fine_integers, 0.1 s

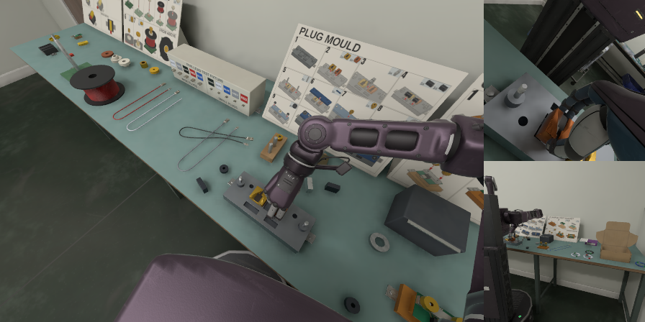R 296 1 57, 1 0 -100, -97 24 0, 33, tips 13 17 104, 20 63 105, 5 62 105, -8 35 47, -18 35 43. Base. Camera 116 26 498, 50 22 -83, 40 -92 0
29629,105,5743,-19278,24723,-8,3308,1263,1677,10432,2010,6256,10534,475,6234,10530,-800,3508,4706,-1823,3481,4258,0,0,0

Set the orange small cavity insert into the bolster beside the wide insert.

29590,186,5595,-19284,24724,-11,1807,1414,3459,10024,1883,5456,10377,521,5345,10203,-812,3432,4765,-1797,3484,4252,1,0,0
